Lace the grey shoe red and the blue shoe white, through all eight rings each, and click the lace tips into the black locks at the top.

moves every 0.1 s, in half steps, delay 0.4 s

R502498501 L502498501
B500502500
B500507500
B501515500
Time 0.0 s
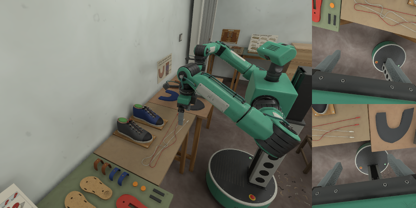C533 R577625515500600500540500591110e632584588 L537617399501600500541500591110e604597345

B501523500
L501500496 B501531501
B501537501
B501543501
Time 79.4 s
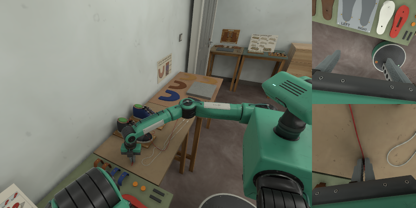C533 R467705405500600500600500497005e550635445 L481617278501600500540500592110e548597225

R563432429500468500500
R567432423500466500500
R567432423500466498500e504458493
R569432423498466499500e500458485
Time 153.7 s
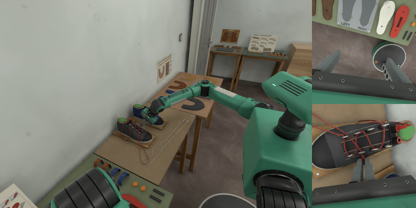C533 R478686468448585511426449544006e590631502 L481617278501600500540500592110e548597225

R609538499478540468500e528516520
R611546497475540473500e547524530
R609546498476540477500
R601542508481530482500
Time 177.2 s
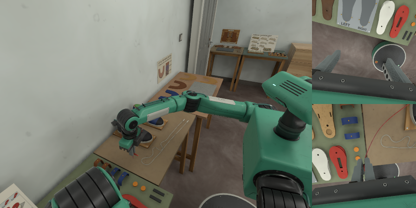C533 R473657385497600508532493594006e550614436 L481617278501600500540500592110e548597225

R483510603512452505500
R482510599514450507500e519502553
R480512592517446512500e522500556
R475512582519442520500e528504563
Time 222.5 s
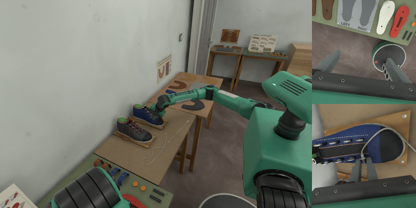C533 R496689490462588530580547464013e602644508 L481617278501600500540500592110e548597225

hold
R500500500
R496500491
R490500476498498500500
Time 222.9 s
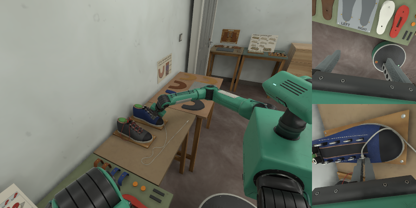C533 R496689490463588531580547463006e602644508 L481617278501600500540500592110e548597225

R492494461493494496500
R500492451487488489500e476494487
R513492435479478481500e479492489
R528498423474470471500e476492487
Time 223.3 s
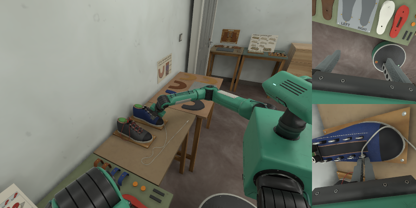C533 R494689487463588530580547463006e600644507 L481617278501600500540500592110e548597225

R547516422479462466500
R557534424487458464500
R560542425492460467500
R553540425495464470500
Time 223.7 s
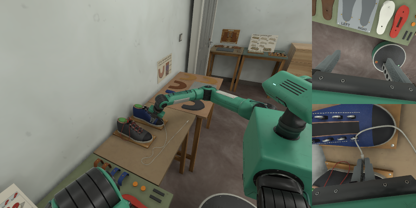C533 R496688474473595512591530470006e596643505 L481617278501600500540500592110e548597225

R537534425497476480500
R521528427500490490500
R510522432499496496500e471510476
R507518445
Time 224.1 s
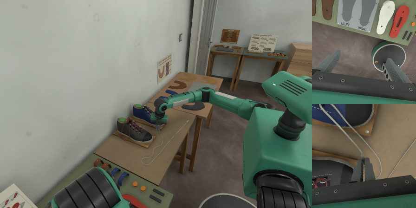C533 R508696457495600501600505498006e592646501 L481617278501600500540500592110e548597225

R503516481
R502514516
R501512529
R501512522
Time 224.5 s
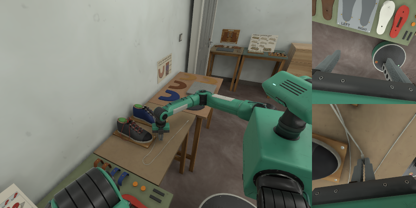C533 R511702443500600500600500503006e586649497 L481617278501600500540500592110e548597225

R501508512
hold
hold
hold
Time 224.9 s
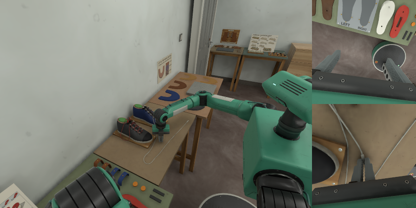C533 R511705446500600500600500503006e588650498 L481617278501600500540500592110e548597225

R502498501500500502510
hold
hold
hold
hold
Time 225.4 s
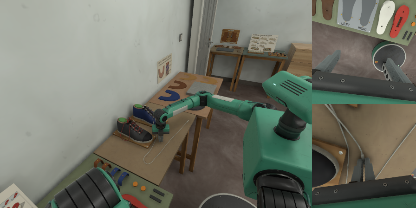C533 R510705447500600500600500503006e588650498 L481617278501600500540500592110e548597225

R502496508
R502494516
R502494524
R500496527
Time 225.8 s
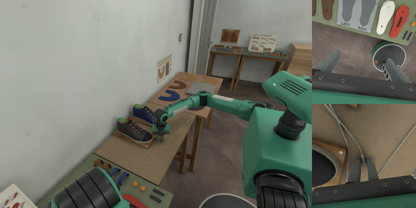C533 R511705447500600500600500503016e588650498 L481617278501600500540500592110e548597225

R501502522
R502504516
R502504510
hold
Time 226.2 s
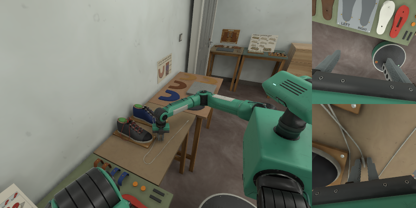C533 R510705451500600500600500503016e590650499 L481617278501600500540500592110e548597225

hold
hold
hold
hold
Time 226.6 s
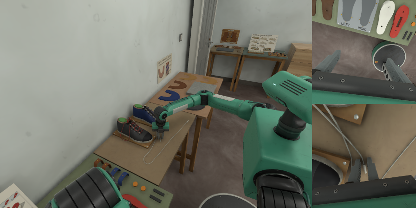C533 R510706453500600500600500503016e591650500 L481617278501600500540500592110e548597225

hold
hold
hold
hold
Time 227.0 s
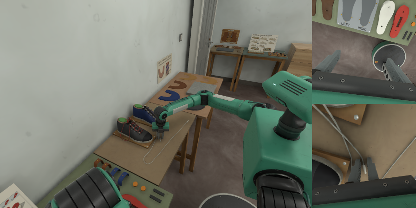C533 R510706453500600500600500503016e591650500 L481617278501600500540500592110e548597225

hold
hold
hold
hold
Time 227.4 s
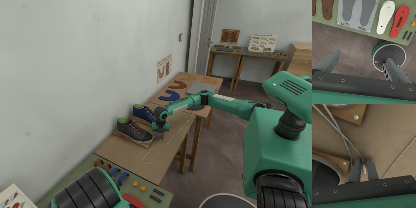C533 R510706453500600500600500503016e591650500 L481617278501600500540500592110e548597225

hold
hold
hold
hold
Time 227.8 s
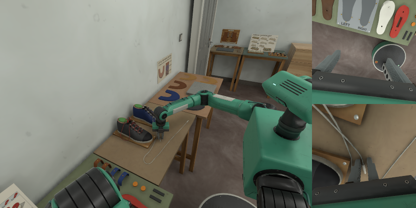C533 R510706453500600500600500503016e591650500 L481617278501600500540500592110e548597225

hold
hold
hold
hold
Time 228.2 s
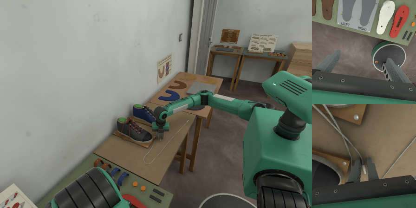C533 R510706453500600500600500503016e591650500 L481617278501600500540500592110e548597225

hold
hold
hold
R502498500500500500484
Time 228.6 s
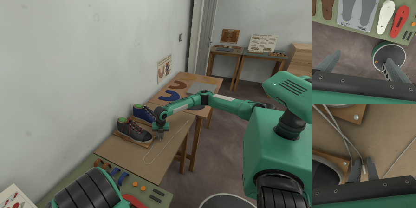C533 R510706453500600500600500503016e591650500 L481617278501600500540500592110e548597225

hold
hold
hold
R502494501
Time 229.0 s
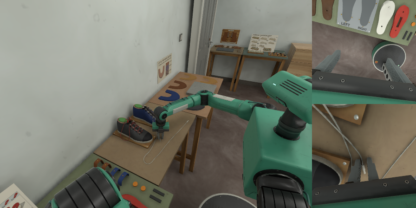C533 R510706453500600500600500503014e591650500 L481617278501600500540500592110e548597225

R503478495
R504458484500498500500
R508446459500492500500
R512440433500484500500e469472483
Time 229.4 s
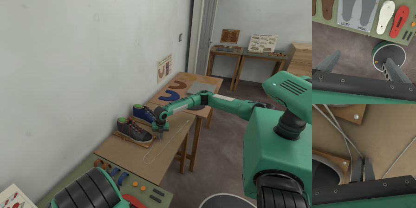C533 R510705453500600500600500503006e591650500 L481617278501600500540500592110e548597225

R515438410500478500500e458470473
R517440397500474500500e452474465
R518442392500472498500
R518440392498472500500
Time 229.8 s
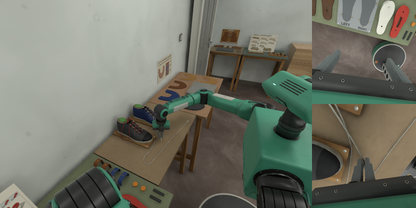C533 R511695445500600500600500509006e587646498 L481617278501600500540500592110e548597225

R518440392498472500500
R520440392500472500500
R520440392500472500500e445458437
R518442392500472500500e451434436 Le499498502
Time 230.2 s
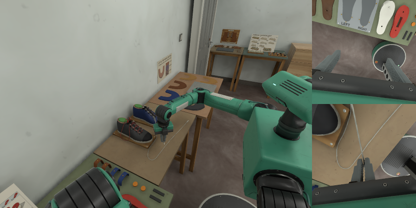C533 R514682422500600500596500529006e576640490 L481617278501600500540500592110e548597225

R518442392500472500500e454434431
R521442394500472500500
R521444394498472499500e462448423
R518444401498472500500e470432423
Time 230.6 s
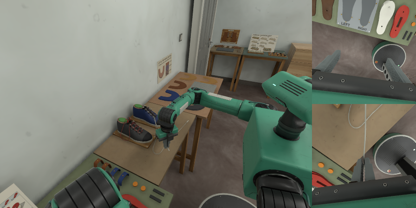C533 R518670398500600500587500548006e565630476 L481617278501600500540500592110e548597225

R514448422500470502500e477450432
R505460455502466500500e487472456
R492484518502466500500e503494503
R482504577502470501500
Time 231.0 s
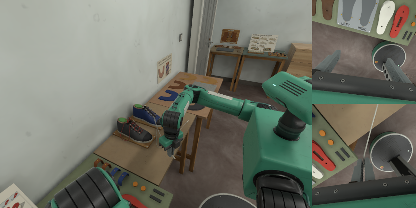C533 R522657375500600500575500566006e557617460 L481617278501600500540500592110e548597225

R476514609505470503500e529504567
R473516614507468502500e538486569
R474516612507468502500e539492566
R476516609507468502500e536510561
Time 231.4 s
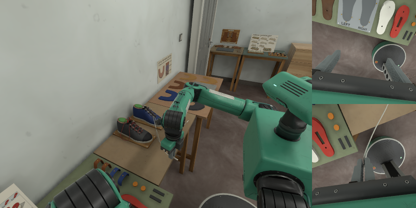C533 R520653377499600502557499582006e557614459 L481617278501600500540500592110e548597225

R476518611506468500500e538516561
R475518615507468502500
R477516613507468502500
R477518613507468502500
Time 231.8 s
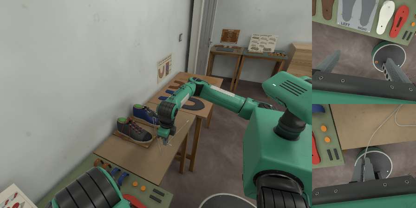C533 R514657401497600506536495593006e566614475 L481617278501600500540500592110e548597225

R476518611507468502500
R476516611507468502500e536510538
R478516611507466502500e541508539
R479518613507466502500e537508534
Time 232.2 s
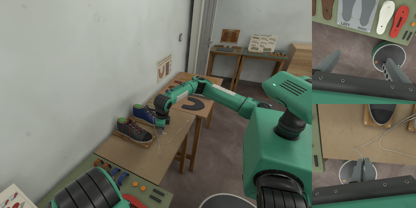C533 R508662425495599509512491599006e575617487 L481617278501600500540500592110e548597225

R480518610509464504500
R476516603510462508500
R474516595512456514500e534526529
R473518589513448517500e539534532
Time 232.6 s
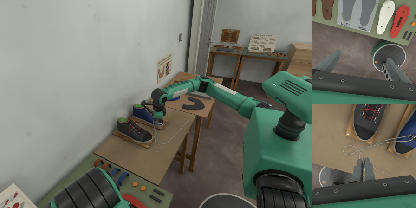C533 R503666450491599512488487598006e584620496 L481617278501600500540500592110e548597225

R474518577515442525500e548526533
R475516564516440529500e554526534
R484520558512440532500e565536537
R494520557508442533500e574534539
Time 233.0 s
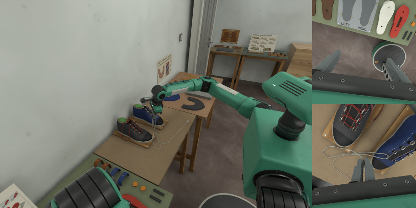C533 R497670470479597515458477588006e592625503 L481617278501600500540500592110e548597225

R505524554505448530500
R510522549502456526500
R510518541501466520500
R510514531502474516500
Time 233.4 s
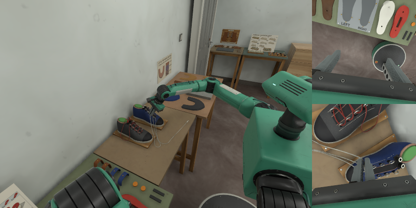C533 R493675484452588507431458559006e606631511 L481617278501600500540500592110e548597225

R506506515500486508500
R503500505
hold
hold
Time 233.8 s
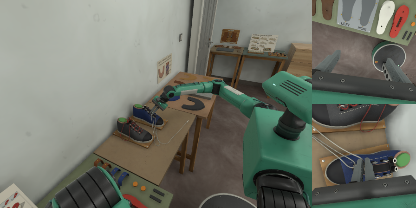C533 R494679492439579494425446539006e618637515 L481617278501600500540500592110e548597225

hold
hold
R501498498
hold
hold
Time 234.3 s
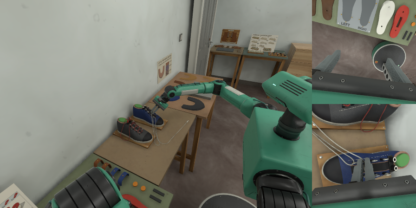C533 R495680493439579492425446538006e619638515 L481617278501600500540500592110e548597225

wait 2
R502500501
R501504504
R501508506
R501508506
R500506506
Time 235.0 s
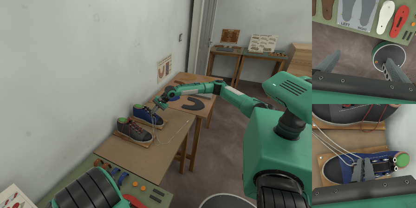C533 R494680493439579492425446538006e619638515 L481617278501600500540500592110e548597225

R500506506502498500500
R501504506
R504502507
R504502509
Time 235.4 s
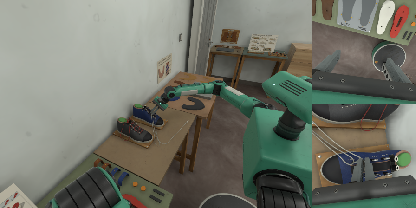C533 R494682494439579492425446538006e619638515 L481617278501600500540500592110e548597225

R505502511
R505502511
R504502509
R502502508
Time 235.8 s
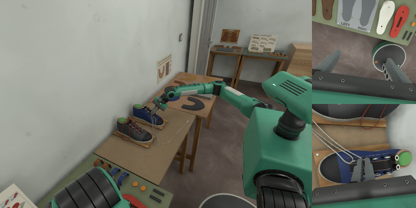C533 R494683496439579492425446537006e619639515 L481617278501600500540500592110e548597225

R504500507
R505498505
R505496505
R505496503
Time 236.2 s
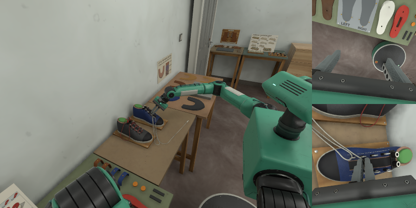C533 R495683498439579492425446537006e620639516 L481617278501600500540500592110e548597225

R505498503
R505498505
R504500507
R504502507506504499500
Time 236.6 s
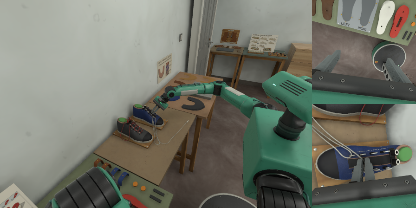C533 R495683499439579492425446537006e621639516 L481617278501600500540500592110e548597225

R501502504515512494500
R500502502522516488500
R501504504525518485500
R501504506524518488500e462480489
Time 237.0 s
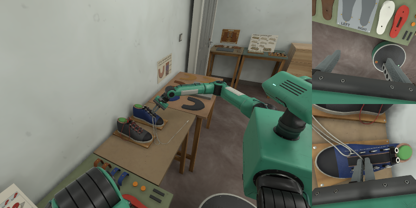C533 R496684500440579494425445537006e621639516 L481617278501600500540500592110e548597225

R501504504522516490500
R501500504516512492500
hold
hold
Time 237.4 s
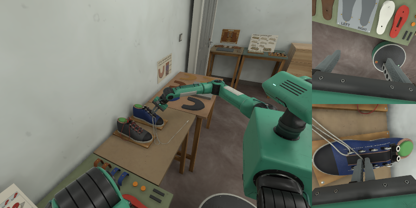C533 R495685501447584515425446537006e615636514 L481617278501600500540500592110e548597225

hold
R502500501500500500510
R502500500500500500508
R504502499
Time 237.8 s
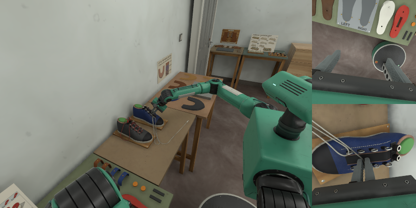C533 R495685502451584524425446537006e611634513 L481617278501600500540500592110e548597225

hold
R502498500
R507490496
R513480495
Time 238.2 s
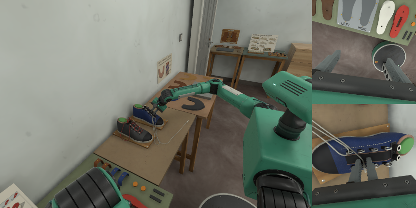C533 R495685502451584524425446537013e611634513 L481617278501600500540500592110e548597225

R518480506
R521486519
R519494526498502500500
R514496523
R507498513
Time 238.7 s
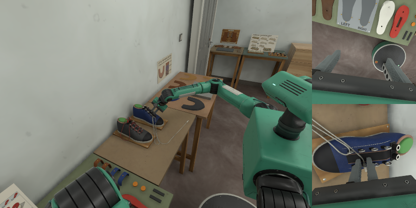C533 R497683501451584524425446537014e613633514 L481617278501600500540500592110e548597225

hold
hold
R499508504495492505500
R496516509487488507500
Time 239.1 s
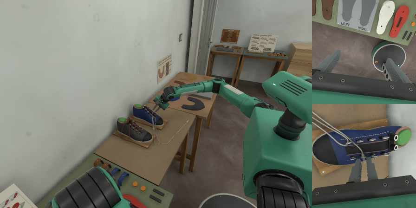C533 R500682506451584524425446538014e617633515 L481617278501600500540500592110e548597225

R494520510489490505500
R493516506
R496510501
R498500499500500502500
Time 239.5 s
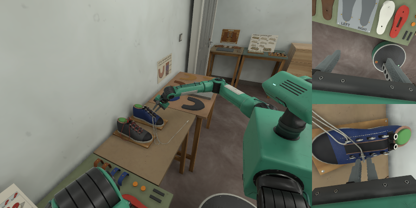C533 R500683506449584520425445537014e619635515 L481617278501600500540500592110e548597225

hold
hold
R502498500500500500487
hold
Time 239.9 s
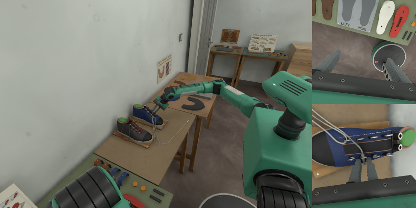C533 R498686507447584515424446536014e618636515 L481617278501600500540500592110e548597225

hold
hold
R503498503
R509498512
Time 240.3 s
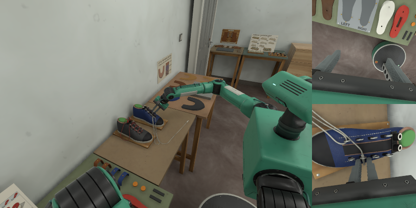C533 R498686507447583515424445536006e618636515 L481617278501600500540500592110e548597225

R517498525500502498500
R529494532498510490500
R543492532495520481500e502480501
R559492529491532471500
R573496527487542464500
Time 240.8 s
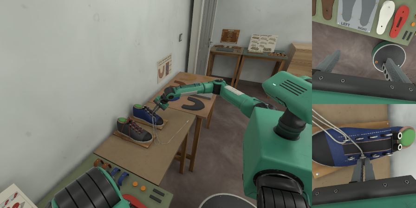C533 R499686509447584515424446536006e620636516 L481617278501600500540500592110e548597225

R586512522482548468500
R597528515477550475500
R604538513476550477500
R604538513474548480500e552510510
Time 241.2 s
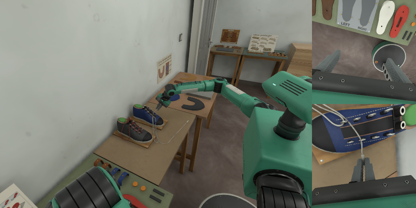C533 R509685516465592519425460553006e621632516 L481617278501600500540500592110e548597225

R602540512475544484500e554508509
R598538513480538486500e560508508
R589532517487526491500e559508506
R582526521492514494500e561506503
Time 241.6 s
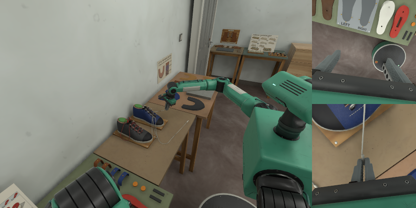C533 R530691519489599512445484582006e630634518 L481617278501600500540500592110e548597225

R571522521e560500501
R558518518e549500500
R522516507
R488514495
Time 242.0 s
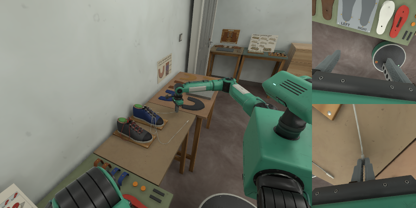C533 R550699523499600501466499594006e644635520 L481617278501600500540500592110e548597225

R475514490
R480514493
R491506496
hold
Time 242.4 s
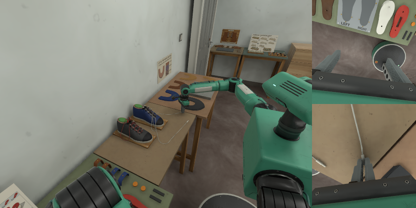C533 R558703525500600500467500594006e649636520 L481617278501600500540500592110e548597225

hold
hold
hold
hold
